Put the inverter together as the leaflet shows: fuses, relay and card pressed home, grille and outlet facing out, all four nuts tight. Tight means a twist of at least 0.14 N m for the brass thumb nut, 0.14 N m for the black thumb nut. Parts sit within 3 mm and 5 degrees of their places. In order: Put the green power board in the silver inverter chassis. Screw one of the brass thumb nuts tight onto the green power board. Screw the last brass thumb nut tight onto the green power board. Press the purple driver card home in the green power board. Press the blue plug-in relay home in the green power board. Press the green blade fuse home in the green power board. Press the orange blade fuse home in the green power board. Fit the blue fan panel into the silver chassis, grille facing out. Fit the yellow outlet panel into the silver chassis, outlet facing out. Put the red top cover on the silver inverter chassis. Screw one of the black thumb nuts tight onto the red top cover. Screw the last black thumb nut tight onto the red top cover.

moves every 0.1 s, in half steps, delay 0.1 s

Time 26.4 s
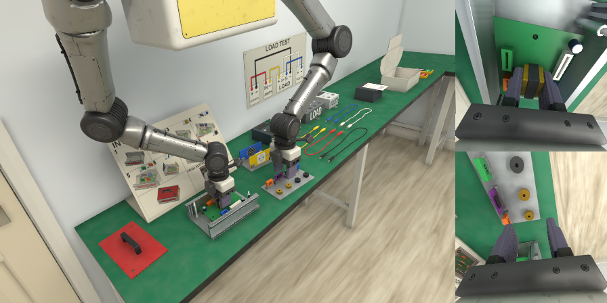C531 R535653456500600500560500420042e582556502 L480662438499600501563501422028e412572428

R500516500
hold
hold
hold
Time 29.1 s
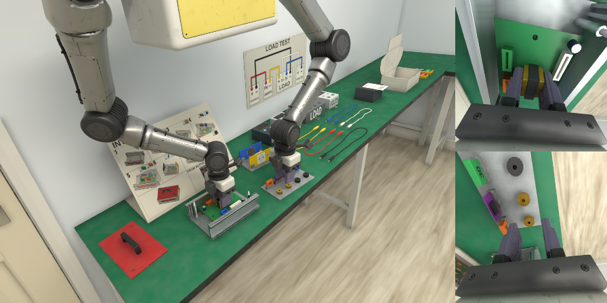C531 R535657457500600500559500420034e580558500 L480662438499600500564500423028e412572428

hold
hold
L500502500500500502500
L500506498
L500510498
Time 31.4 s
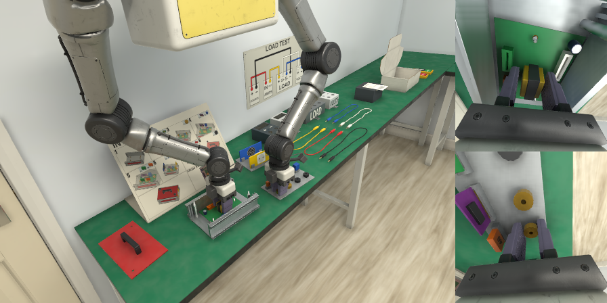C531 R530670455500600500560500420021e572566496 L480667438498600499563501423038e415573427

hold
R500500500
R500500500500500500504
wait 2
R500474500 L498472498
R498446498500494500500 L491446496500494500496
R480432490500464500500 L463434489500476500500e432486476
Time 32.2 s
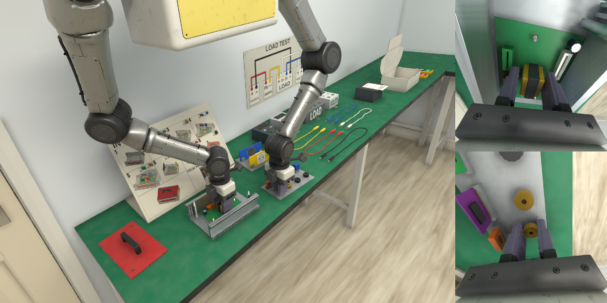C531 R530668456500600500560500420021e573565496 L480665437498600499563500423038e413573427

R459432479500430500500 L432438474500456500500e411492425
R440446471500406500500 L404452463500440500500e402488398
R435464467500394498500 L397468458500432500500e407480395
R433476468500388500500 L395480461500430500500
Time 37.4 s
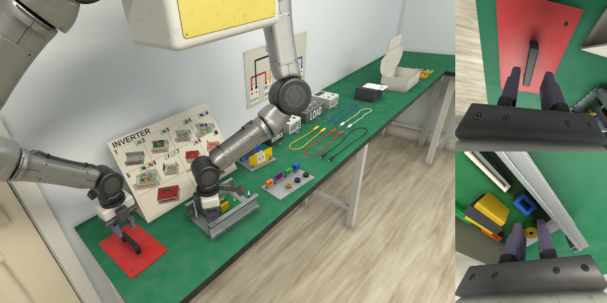C531 R472666425500600500505500400021e538577448 L407656409501600499569500573034e371549367

R498500498500620500500
R498500498500618500500e491474443
R498500498500616500500e494486471
R498500498500616500500e499496492
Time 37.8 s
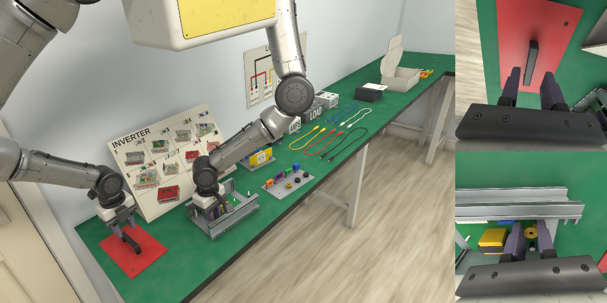C531 R472666425500600500426500432021e537572435 L407656409500600499569500573034e371549367

R498500498500614500500e500500500
R498500498500614500500e500500502
R498500498500614500500e500500502
R498500498500614500500e500498498
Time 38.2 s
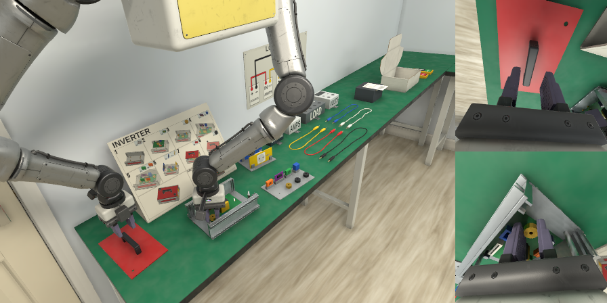C531 R472666425500600500401500510021e537572434 L407656409500600499569500573034e371549367

R498500498500614500500e499496494
R498500498500586500500e499496492
R498500498500540500500
hold
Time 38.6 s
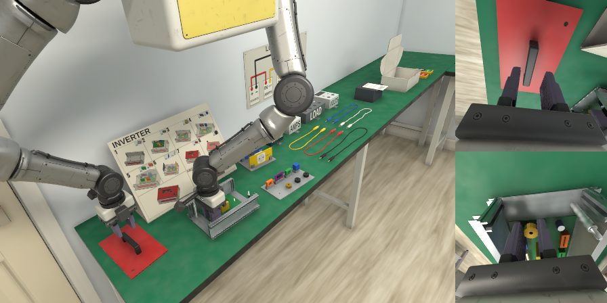C531 R472666425500600500435500576021e537571433 L407656409500600499569500573034e371549367

hold
R498500498500500500510
R498500498500500500507
hold
hold
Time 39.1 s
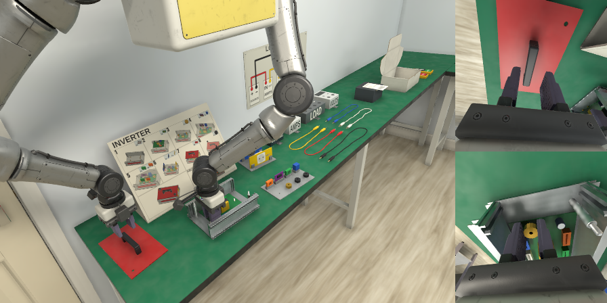C531 R472666425501600500439500579021e537571432 L407656409500600499569500573034e371549367

hold
hold
R500498502500492500500
R500498500500458502500
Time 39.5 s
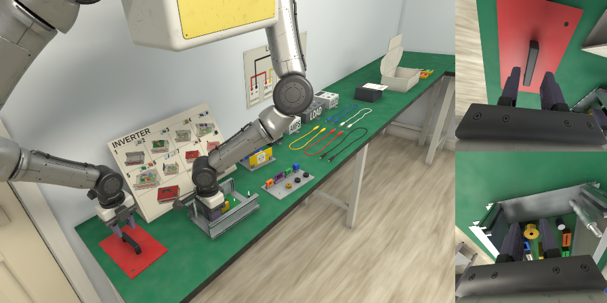C531 R472666425501600500438500578028e537571432 L407656409500600499569500573034e371549367

R500498500500422502500
R500500502500396500500e506526564
R498500500500384498500
R500500500500380500500e494526576
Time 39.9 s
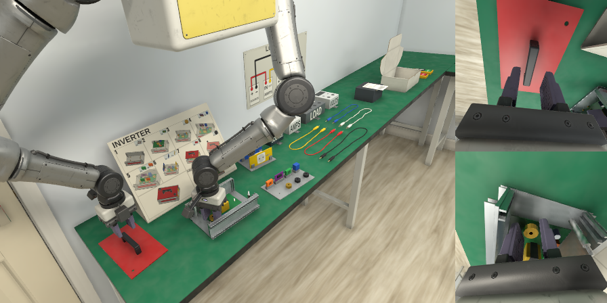C531 R471666425500600500404500528028e538575440 L407656409500600499569500573034e371549367

R502500500498380500500
R502500502500380498500
R498500500500380500500e476516568
R498500498498380500500
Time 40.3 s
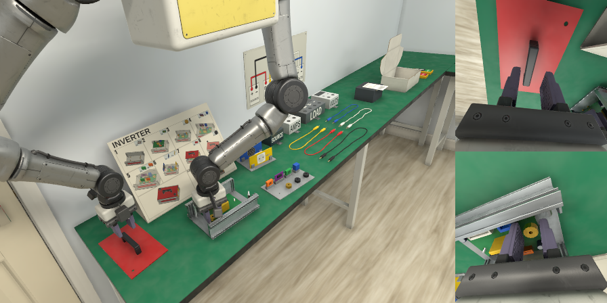C531 R471666425500600501418500443028e536579455 L407656409500600499569500573034e371549367

R500502502500380500500
R500500500500380500500e461510564
R500500500500380498500
R500500502500382498500
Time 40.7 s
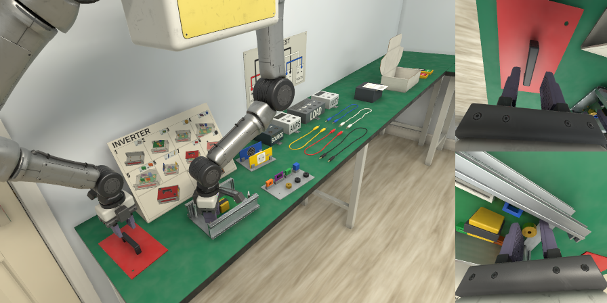C531 R472666425500600500494500400028e529582469 L407656408500600499569500573034e371549367

R500500500498382500500
R500500498498380500500e444496551
R498500500500380500500
R498500500500380500500
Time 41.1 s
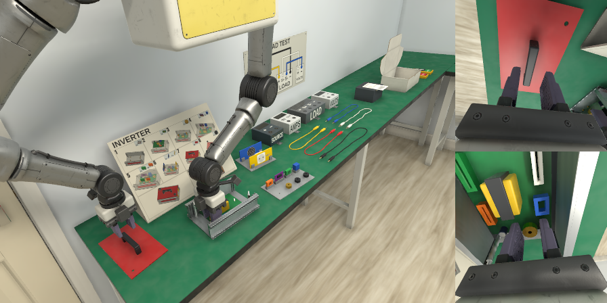C531 R472666425500600500574500433028e519582481 L407656409500600499569500573034e371549367

R500500498500380498500
R500500500500380500500e429484532
R498498500500380500500
R500500500500380500500
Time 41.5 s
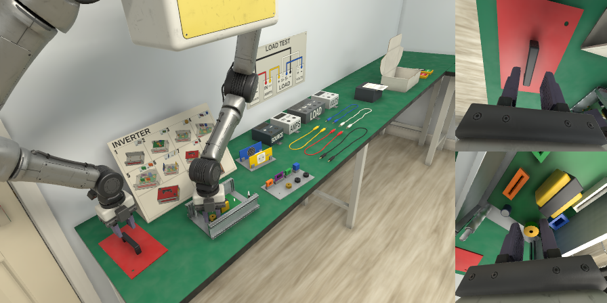C531 R472666425499600500599501516028e505579488 L407656409500600499569500573034e371549367

R500500498500382498500
R500500500500384498500
R498498500500384500500e466488504
R500500500500386500500e494498501
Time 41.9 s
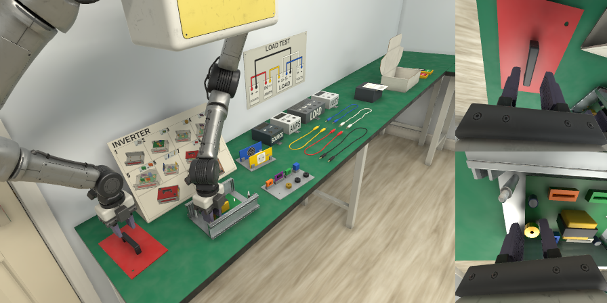C531 R471666425500600500551500586028e490575490 L406656409500600499569500573034e371549367

R504500499500386498500e504500499
R500500500500386500500e502500500
R498500500498386500500e498500500
R502500498498384500500
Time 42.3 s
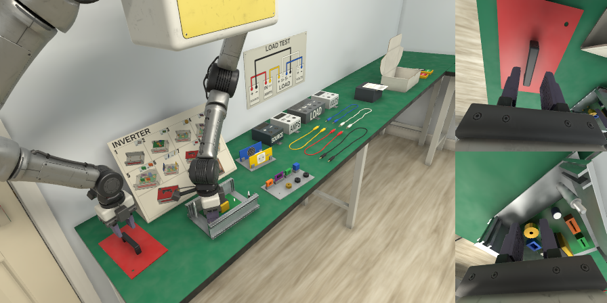C531 R471666425500600500469500595028e489574491 L406656409500600499569500573034e371549367

R500500500500386500487e463484499
R496500501500420500500e481492497 L498500500
R500500500500466500500
R502500500500492500500
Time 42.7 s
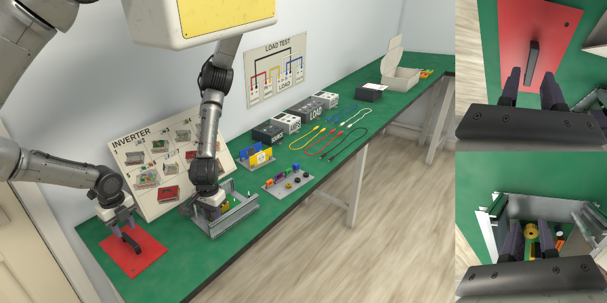C531 R471666425500600500416500554020e484572490 L406656409500600499569500573034e371549367

R500500500
R500500500500536500500
R500500500500584500495
R500500500500612500500
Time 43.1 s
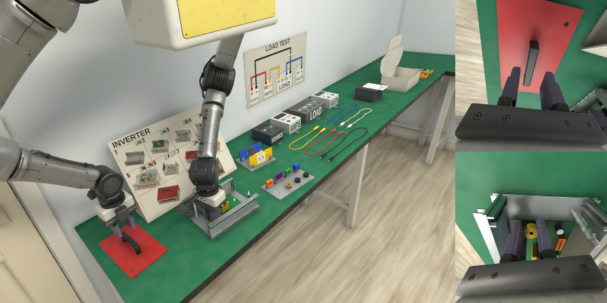C531 R471666425500600500427500568019e486573491 L407656409500600499569500573034e371549367

R500500498500618500500
R500500498500620498500
R502500498500620498500
R502500498500620500500
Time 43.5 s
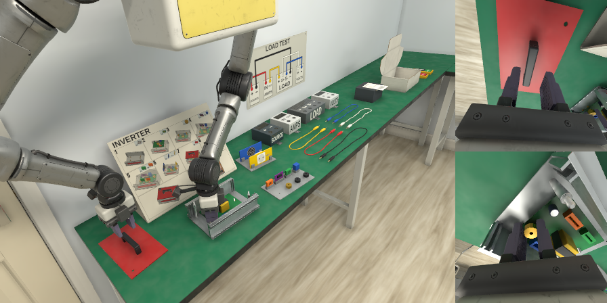C531 R471666425500600500505500600019e500578489 L407656409501600499569500573034e371549367

R501500496500620500500
R501500496500620500500
R499500496500618500500
R499500496500618500500
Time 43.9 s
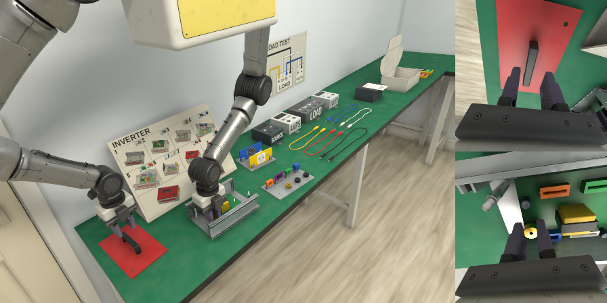C531 R471666426500600500580500560019e514581483 L407656409501600499569500573034e371549367

R499500494498620500500
R499500494498620500500
R499500494498620500500
R497500494498620500500
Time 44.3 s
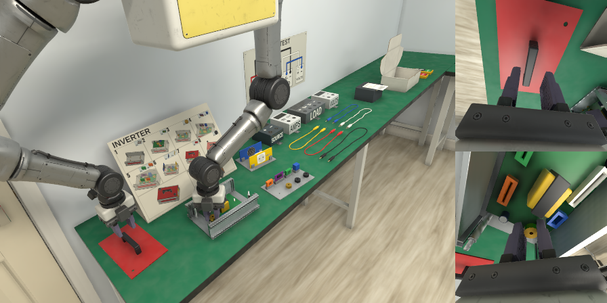C531 R472666426500600500597500476019e526582473 L407656409501600499569500573034e371549367

R497500494500620500500
R497500494500620500500
R495500495498620500500
R495500497498620502500e519484437
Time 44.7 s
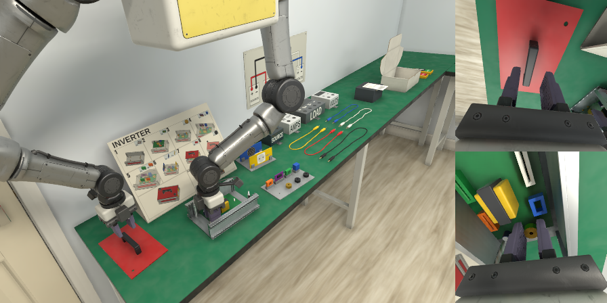C531 R472666425501600500543500410019e534580459 L407656409501600499569500573034e371549367

R495500497500620502500
R495500497500620500500
R495500497500618500500
R496500499500616502500
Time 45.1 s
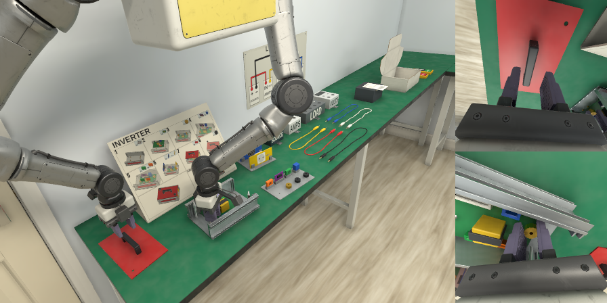C531 R472666425501600500457500410019e538576445 L407656409501600499569500573034e371549367

R496500499500616502500e493476440
R496500499500616500500e494488467
R496500501500614500500e496498491
R498500500500614500500e498500502
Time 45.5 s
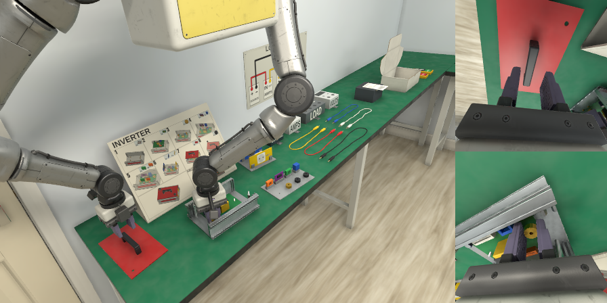C531 R472666425500600500404501473019e537572433 L407656409500600499569500573034e371549367

R498500500500614500500e499500504
R498500500500612500500e500500502
R498500500500612500500e499500496
R500500500500596500510e498496490
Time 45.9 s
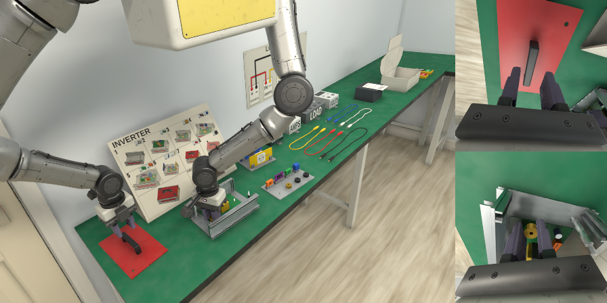C531 R472666425500600500416500554019e537572434 L407656409500600499569500573034e371549367

R500498500500554500508
hold
hold
hold
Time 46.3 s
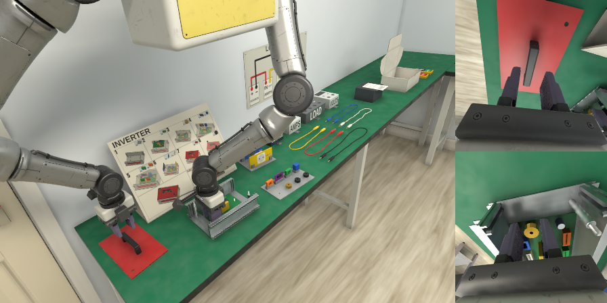C531 R472666425500600500439500579029e537571432 L407656409500600499569500573034e371549367

hold
hold
R500500500500462500500
R500498500500420502500e509522547
R500500502500396502500
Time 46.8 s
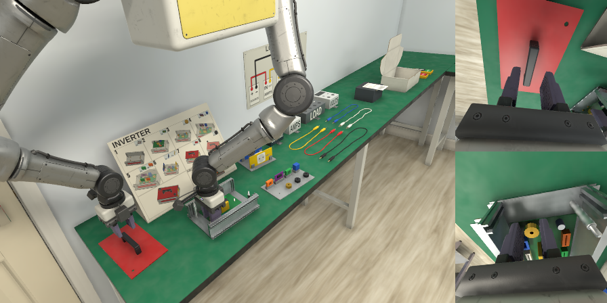C531 R471666425500600500431500572027e537572433 L407656409500600499569500573034e371549367

R500500500500386500500e501528571
R500500500500382498500
R500500502500380500500
R500500500500380500500e483520572
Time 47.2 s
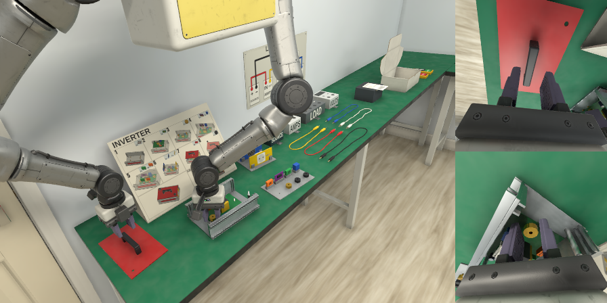C531 R471666425500600500400500498027e538577448 L407656409500600499569500573034e371549367

R500500498500380500500
R498502500500380500500
R500502500498380498500
R500500500498380498500e462508566
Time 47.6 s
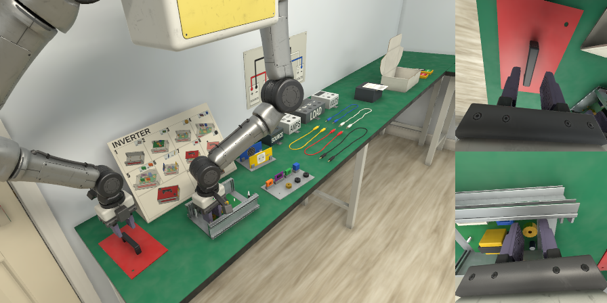C531 R471666425499600501440500420027e533581462 L407656409500600499569500573034e371549367

R500500502500380500500
R500500502500380500500
R500500498500380498500e449500552
R498500498500380500500
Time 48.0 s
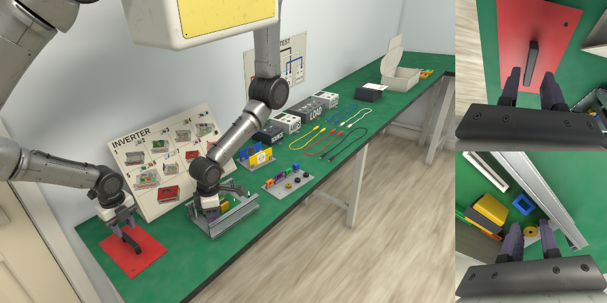C531 R472666425500600500525500403027e525582475 L407656409500600499569500573034e371549367

R498500500500380500500
R500498500498382498500e439490542
R498498500500382498500
R498500500500380500500
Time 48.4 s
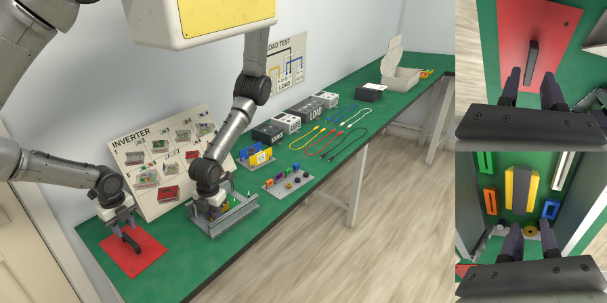C531 R472666425500600500591500459027e512581485 L407656409500600499569500573034e371549367

R500500498498380500500e431482525
R500500500500380500500
R498500500500380500500
R500500498500382498500
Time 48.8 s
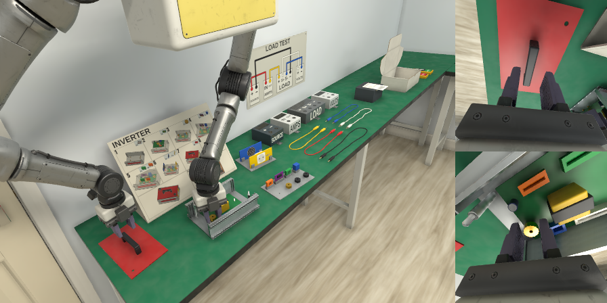C531 R472666425500600500589500546027e498577490 L407656409500600499569500573034e371549367

R500500500500386498500e464488505
R498498500500386500500e493498503
R504500499500386500500e502500502
R502500500500386500500e500498500
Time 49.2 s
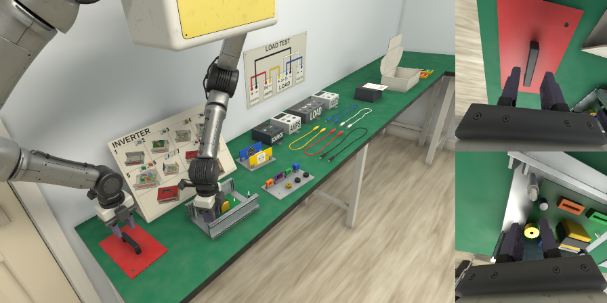C531 R471666425500600500523500597027e489575491 L406656409500600499569500573034e371549367

R498500500500386500500e500498500
R498500498500384500500
R500500498500386498487e463486499
R496500501500416500500e482492501
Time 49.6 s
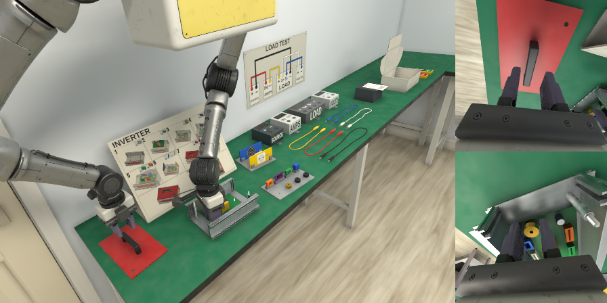C531 R472666425500600500441500581027e487573490 L407656409501600499569500573034e371549367

R502500500500462500500
R502500502500490500500
R500500500
hold
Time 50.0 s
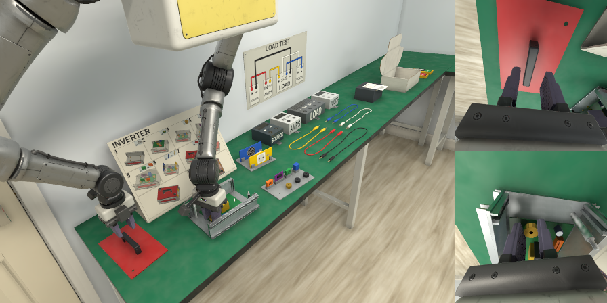C531 R472666425500600500415500553021e484572490 L407656409500600499569500573034e371549367

hold
R500500500500532500493
R500500498500578500504
R500500498500608500500
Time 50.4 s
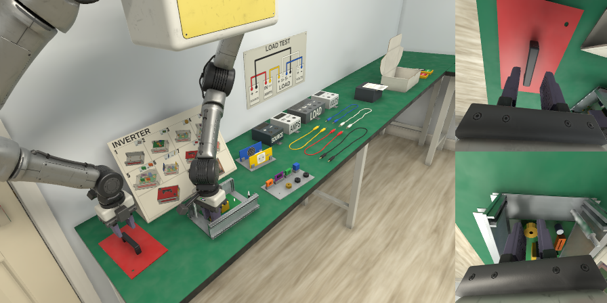C531 R471666425500600500425499567020e486573490 L407656409500600499569500573034e371549367

R500500498498618500500
R500500498498620500500
R500500498500620500500
R500500498500620498500
